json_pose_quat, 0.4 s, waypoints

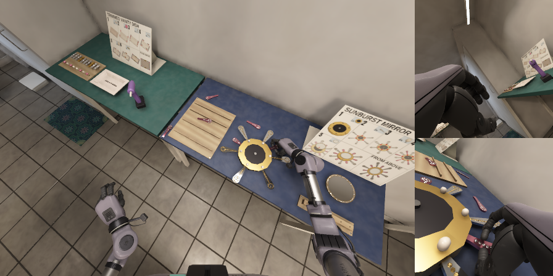R 508 -398 3, 22 21 -95, 93 25 27, 6, tips 15 31 108, 22 59 110, 5 45 63, -12 43 56, -28 40 51. L 261 400 144, 63 44 -64, -53 -37 -77, 34, tips 15 -22 125, 23 -72 125, 5 -72 125, -11 -40 66, -27 -38 59. Base. Head 0 66. Camera 220 0 786, 41 0 -91, 0 -100 0
{"right": {"position": [0.508, -0.398, 0.003], "rotation": [0.023, 0.592, 0.792, 0.152], "gripper": 0.006, "thumb": [0.015, 0.031, 0.108], "index": [0.022, 0.059, 0.110], "middle": [0.005, 0.045, 0.063], "ring": [-0.012, 0.043, 0.056], "little": [-0.028, 0.040, 0.051]}, "left": {"position": [0.261, 0.400, 0.144], "rotation": [0.376, -0.804, 0.418, -0.194], "gripper": 0.034, "thumb": [0.015, -0.022, 0.125], "index": [0.023, -0.072, 0.125], "middle": [0.005, -0.072, 0.125], "ring": [-0.011, -0.040, 0.066], "little": [-0.027, -0.038, 0.059]}, "base": [0.000, 0.000, 0.000], "head": [0.001, 1.150]}

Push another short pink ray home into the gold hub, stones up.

{"right": {"position": [0.507, -0.396, 0.003], "rotation": [0.022, 0.591, 0.792, 0.152], "gripper": 0.000, "thumb": [0.019, 0.046, 0.103], "index": [0.021, 0.042, 0.096]}, "left": {"gripper": 0.035, "little": [-0.027, -0.038, 0.058]}}
